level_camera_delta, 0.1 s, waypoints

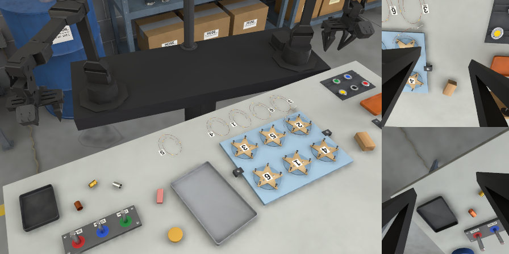R -439 676 651, 2 100 4, 98 -3 21, 66. L 510 605 948, -5 100 -1, 97 5 24, 53. Camera 870, 0 73 68, 100 0 0

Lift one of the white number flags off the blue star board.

R500500500 L481546497485526501500
